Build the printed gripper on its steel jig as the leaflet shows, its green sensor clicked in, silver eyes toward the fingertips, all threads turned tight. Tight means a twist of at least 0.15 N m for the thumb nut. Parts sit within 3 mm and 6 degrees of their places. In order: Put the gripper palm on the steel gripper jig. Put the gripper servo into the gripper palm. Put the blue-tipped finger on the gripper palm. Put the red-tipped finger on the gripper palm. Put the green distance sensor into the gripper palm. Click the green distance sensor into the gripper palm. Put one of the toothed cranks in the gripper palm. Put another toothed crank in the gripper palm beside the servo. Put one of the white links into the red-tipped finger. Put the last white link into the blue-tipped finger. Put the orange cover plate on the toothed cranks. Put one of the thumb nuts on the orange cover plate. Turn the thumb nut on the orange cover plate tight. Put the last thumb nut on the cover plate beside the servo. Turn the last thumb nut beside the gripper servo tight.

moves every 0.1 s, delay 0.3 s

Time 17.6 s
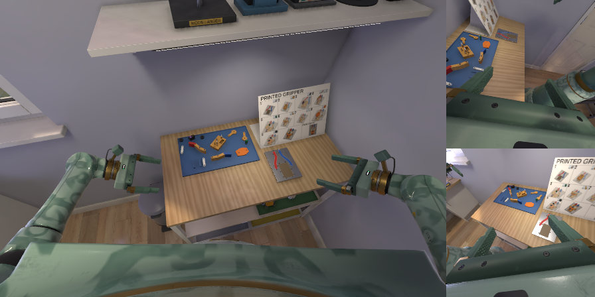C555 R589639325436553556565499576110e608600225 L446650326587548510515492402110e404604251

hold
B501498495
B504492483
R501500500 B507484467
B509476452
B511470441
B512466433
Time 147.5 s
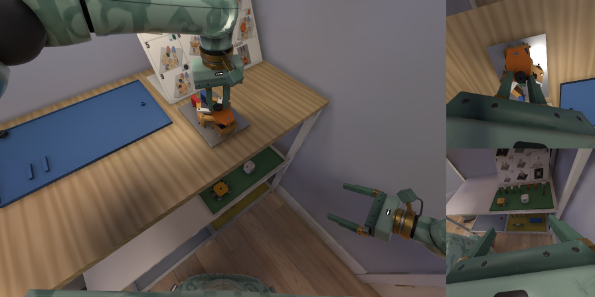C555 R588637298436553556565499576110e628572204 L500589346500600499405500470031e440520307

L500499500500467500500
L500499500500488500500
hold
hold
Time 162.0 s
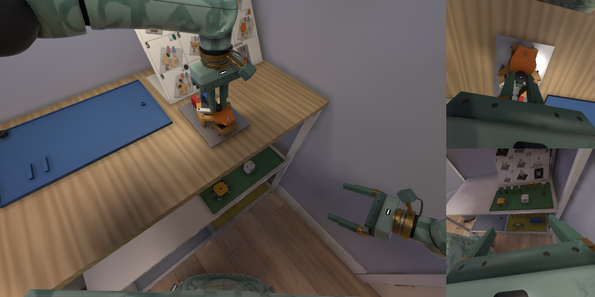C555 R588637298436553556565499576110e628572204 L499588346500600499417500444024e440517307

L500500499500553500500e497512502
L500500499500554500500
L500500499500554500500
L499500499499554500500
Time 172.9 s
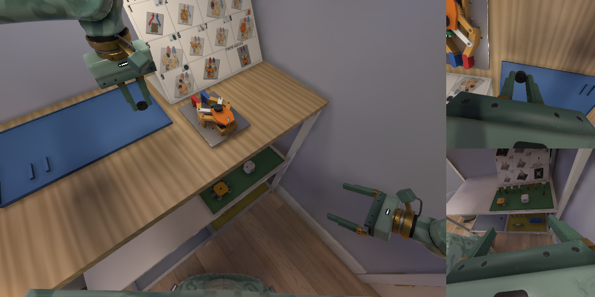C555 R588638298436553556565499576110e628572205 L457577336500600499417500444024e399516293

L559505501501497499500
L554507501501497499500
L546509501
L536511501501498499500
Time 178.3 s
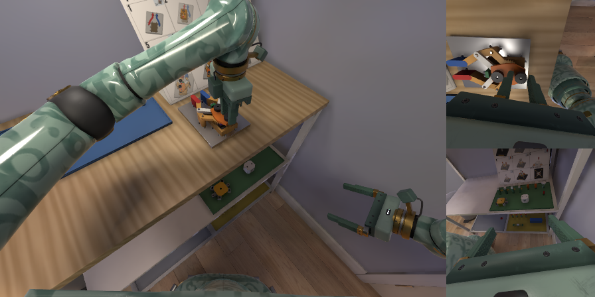C555 R588637298436553556565499576110e628572204 L506589337500600500542500409031e444556307

L499498500500446500500
L500499500500444500500
L500500499500444500500
L500499499500444500500
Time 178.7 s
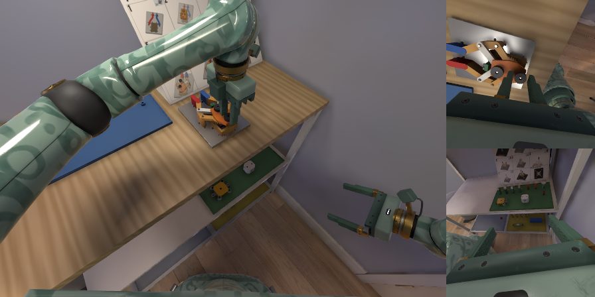C555 R588637298436553556565499576110e628572204 L507588337500600500569500427031e443552308

L500499499500444500500
L500499500500444500500
L500499500500444500500
L499499500500444501500
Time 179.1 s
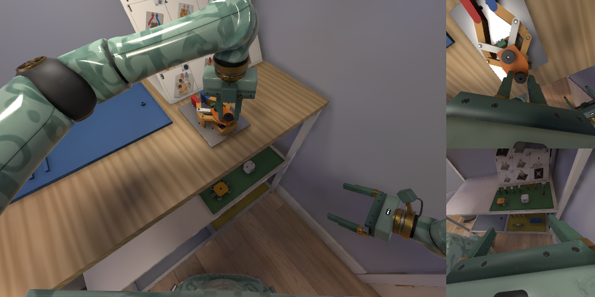C555 R588637298436553556565499576110e628572204 L507589337499600499600501501031e441544309

L499499499500444501500
L500499499500444500500
L500499499500444500500
L500499500500444500500
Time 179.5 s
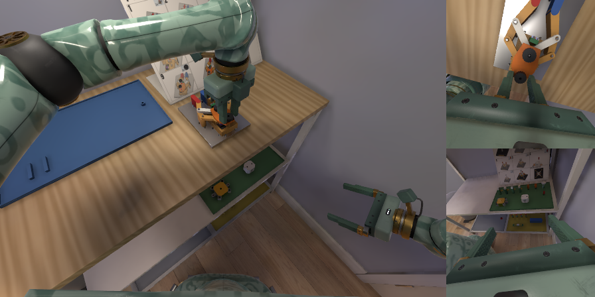C555 R588637298436553556565499576110e628572204 L507588337499600499567501574031e440537309

L500499500500444500500
L500500500500444500500
L500500499500444500500
L500499499500444500500
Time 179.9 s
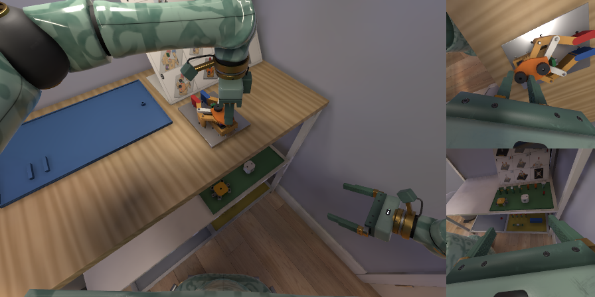C555 R588637298436553556565499576110e628572204 L507588337499600499491501600031e440529309

L500499500500444501500
L500499500500444501500
L500499500500444500500
L499499499501444500500
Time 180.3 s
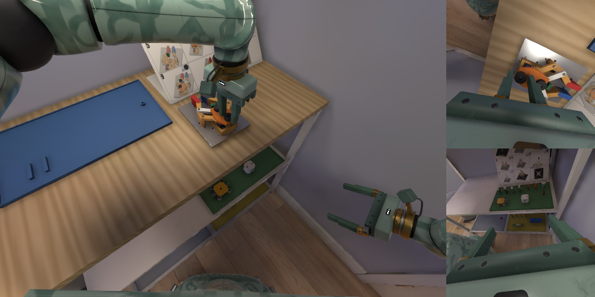C555 R588637298436553556565499576110e628572204 L507589337500600499420501561031e441522308

L499499499501444500500
L500499500500444500500
L500499500500444500500e504490496
L499499500500448500500
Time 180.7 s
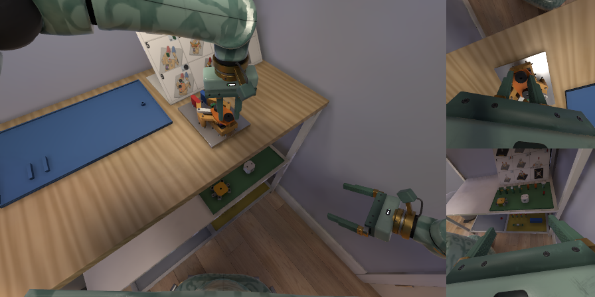C555 R588637298436553556565499576110e628572204 L506589337500600499402499482031e444514306

L499500499500467500500
L500499499500487500500
L501500499500498500500
L500500500
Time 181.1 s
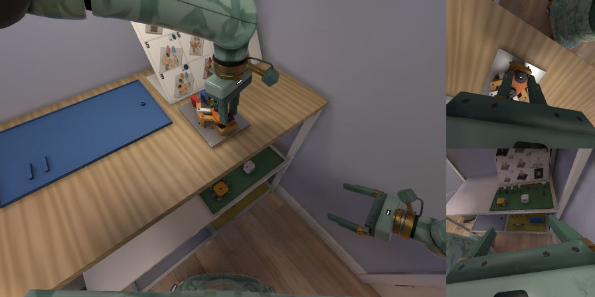C555 R588637298436553556565499576110e628572204 L506588337500600499445499417031e446509304

hold
hold
hold
L500499499500500500470
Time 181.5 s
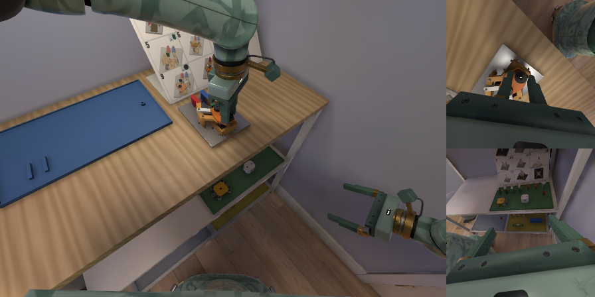C555 R588637298436553556565499576110e628572204 L506588337500600499454499411031e447508304

hold
hold
hold
L499499499500504500500
L500499499500523500500
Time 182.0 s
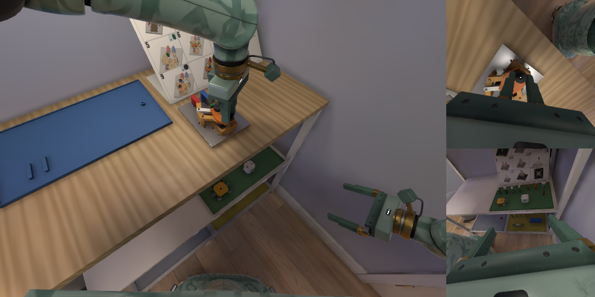C555 R588637298436553556565499576110e628572204 L506588337500600499454499411023e447508304

L500499499500544500500
L500499500500554499500
L500500499499556499500
L500500499499556500500
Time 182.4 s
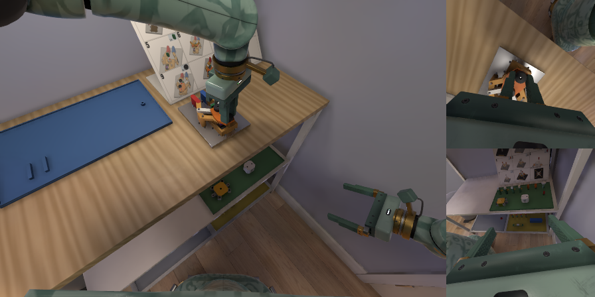C555 R588637298436553556565499576110e628572204 L506588336499600499435499424023e446509304

L500500499500556500500
L500499499500557499500
L500499499499557499500
L500500499499556500500
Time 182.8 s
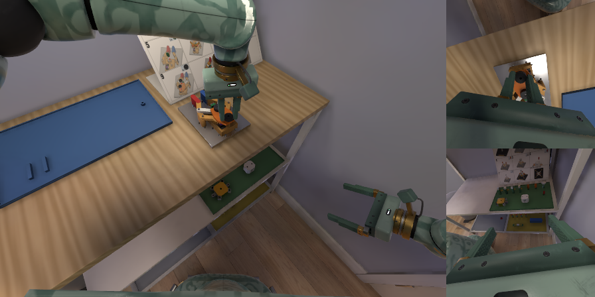C555 R588637297436553556565499576110e628572204 L506588336499600499400499495023e442518307

L500500499500556500500
L500500499500556500500
L500500499499556500500
L500500499499556500500
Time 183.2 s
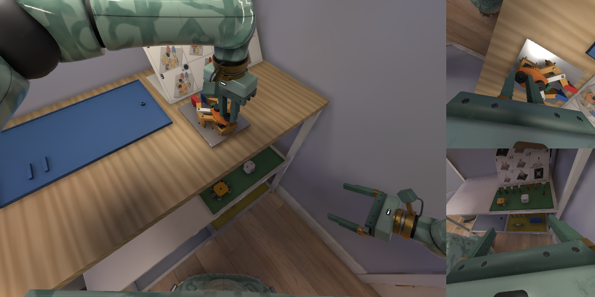C555 R588637298436553556565499576110e628572204 L506588336500600499429501571023e440526308

L500500499499556499500
L500500499500556499500
L500500499500556500500
L500500499500557500500
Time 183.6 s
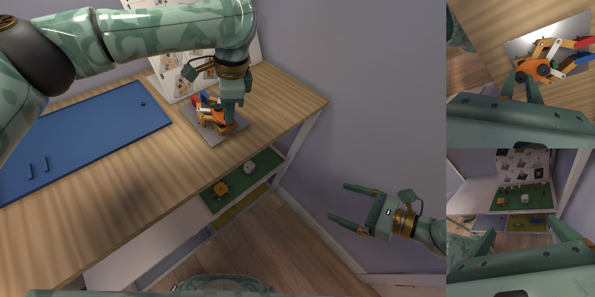C555 R588637298436553556565499576110e628572204 L506588336499600499504501600023e440533309

L500500499499557500500
L500500499499557500500
L500500500500556500500
L499500500500556500500
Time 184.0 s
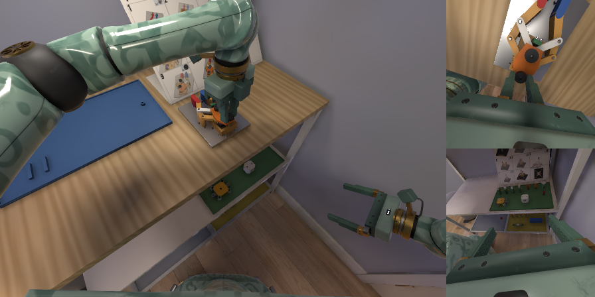C555 R588637298436553556565499576110e628572204 L507588336499600499577501564023e440540309

L499500500500556499500
L500500500500556499500
L500500500500555500500
L500500500500550500500
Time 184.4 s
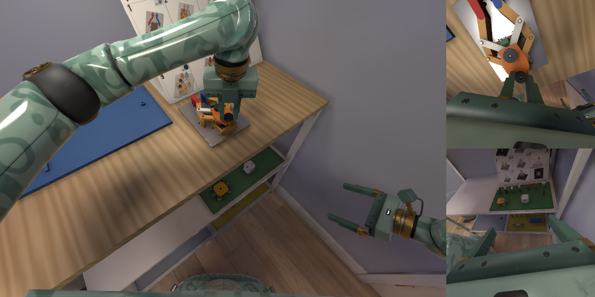C555 R588637298436553556565499576110e628572204 L507588336499600499599501487023e441547309

L500500500500543500500
L500499499500530500500e501504498
L500499499500519500510
L500500500500509500507
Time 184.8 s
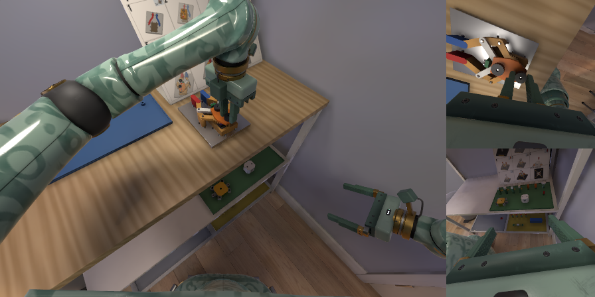C555 R588637298436553556565499576110e628572204 L506588337500600500563500422023e443553308

L500500500
hold
L500499499500496500500
L500499499500477500500
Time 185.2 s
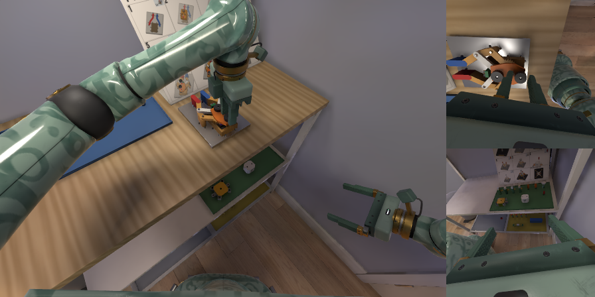C555 R588638298436553556565499576110e628572205 L507589337500600500542500409030e444555307

L499499499500456500500
L499499500500446500500
L500499500501444500500
L500499499501444500500
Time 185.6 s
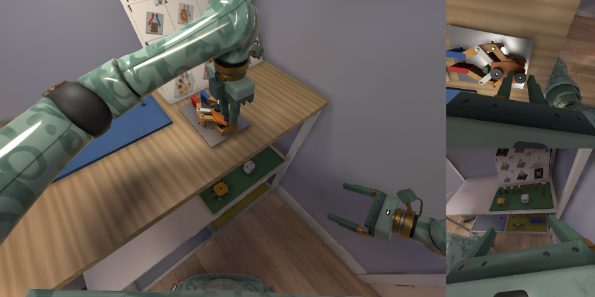C555 R588638298436553556565499576110e628572204 L507589337499600499561500421030e444554307

L500499499500444500500
L500499500500444500500
L500499500500444500500e498486501
L500499499500444500500
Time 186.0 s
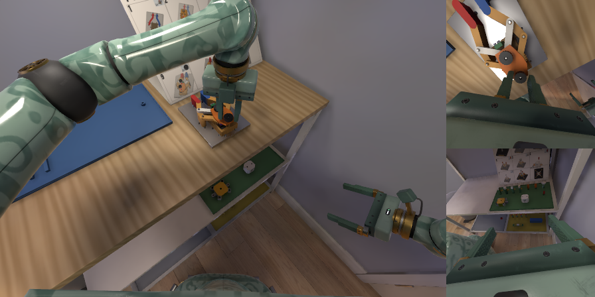C555 R588638298436553556565499576110e628572204 L506589336499600500600501501030e441544309

L500499499500444500500
L499499500500444500500
L499499500500444500500
L500499500500444500500
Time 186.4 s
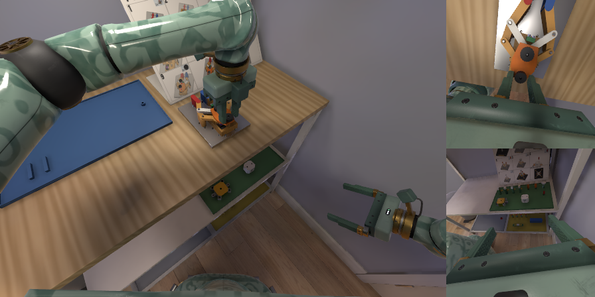C555 R588637298436553556565499576110e628572204 L507589336499600499567501574030e440537309

L500499499500444500500
L500499499500444500500
L500499500500444500500
L500499500500444500500
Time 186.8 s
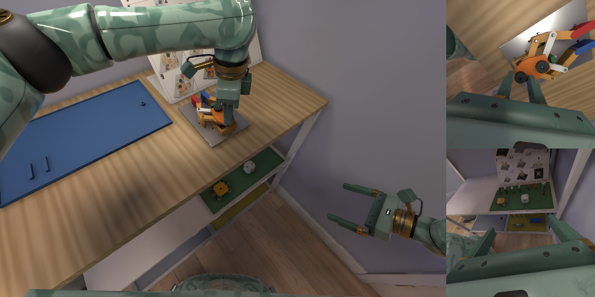C555 R588637298436553556565499576110e628572204 L507589337500600499501501600030e440532309

L500499499500444500500
L500499499500444500500
L500499500500444500500
L499499500500444500500
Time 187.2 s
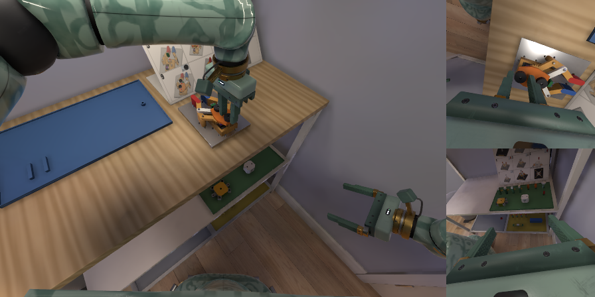C555 R588637298436553556565499576110e628572204 L506589337500600499427501568030e440524308

L499499499500444500500
L500499499500444500500
L500499500500444500500
L499499500500444500500e508487496
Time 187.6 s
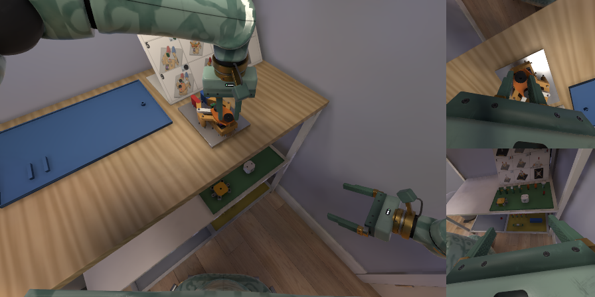C555 R588637298436553556565499576110e628572204 L506589337500600499400500493030e442517307

L499500500500447500500
L500500500500466500500
L500499500
L500499499
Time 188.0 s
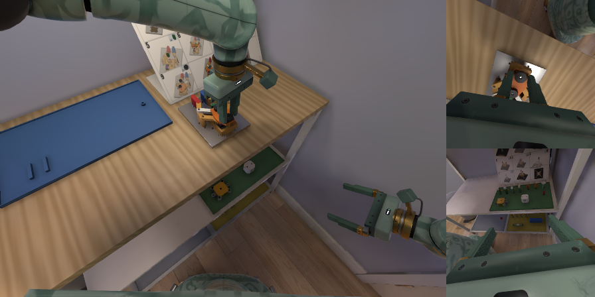C555 R588637298436553556565499576110e628572204 L506589337500600499437499422030e445510305

hold
hold
hold
L500500499500500500470
hold
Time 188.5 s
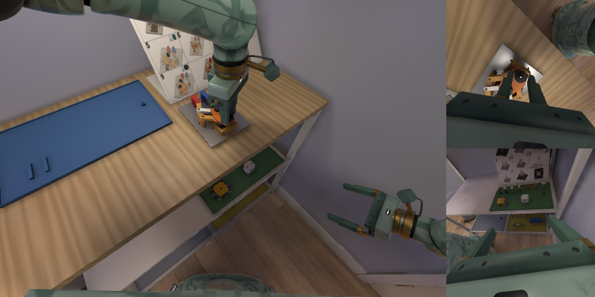C555 R588637298436553556565499576110e628572204 L506589337500600499454499411030e447508304

hold
hold
L500500499500504500500
L500500499500523500500
L500500499500544500500
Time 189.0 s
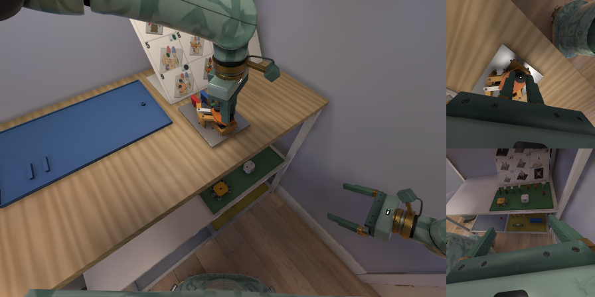C555 R588638298436553556565499576110e628572204 L506589337500600499454499411024e447508304

L500500499500554500500
L500500499499556500500
L500500499499557499500
L500500499499557499500
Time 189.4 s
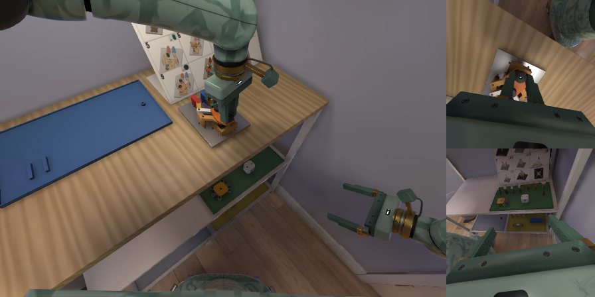C555 R588638298436553556565499576110e628572204 L506589336500600500421499438024e444513306

L500500499500556499500
L500500499499556500500
L500500499499557500500
L500500499500557500500
